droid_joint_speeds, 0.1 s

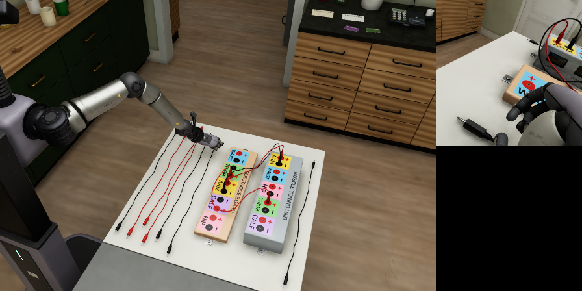R joints 101 23 -23 74 27 14 48, 525 -515 35, 47 1 -88, 4 -100 0, 10, tips 14 23 91, 14 55 92, 6 36 62, -8 34 55. Torso joints 825. Base. Camera -590 -944 1185, 67 25 -69, 35 -94 1

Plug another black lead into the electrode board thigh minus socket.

[-0.41, -0.14, -0.12, -0.50, 0.32, -0.24, 0.05, 0.88, 0.000, 0.000, 0.000, 0.000, 0.000, 0.000, 0.000, 0.000, 0.000, 0.000, 0.000, 0.000, 0.000, 0.000, 0.000, 0.00]
